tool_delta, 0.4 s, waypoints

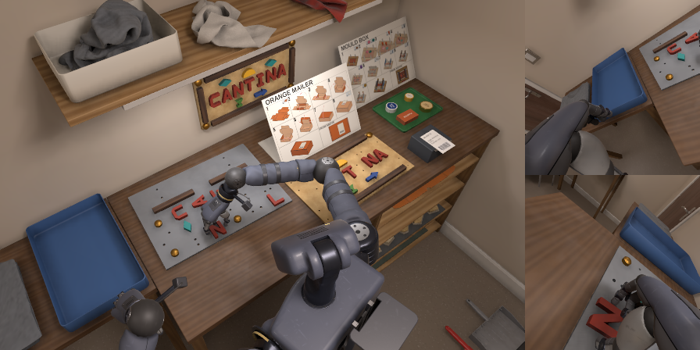R -196 1218 784, 0 100 1, -84 0 -54, 34, tips 15 13 124, 15 80 125, 7 44 74, -10 40 66, -21 39 60. L -325 994 385, 0 100 0, 74 0 -67, 96, tips 15 12 123, 21 -106 124, 4 -106 125, -13 -107 122, -28 -104 102. Base. Camera 1246, -2 76 65, 100 3 0

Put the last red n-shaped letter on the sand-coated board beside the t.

R500500500500500500490t500507500i501494500m500500500l500500499 L500500500 B500500500
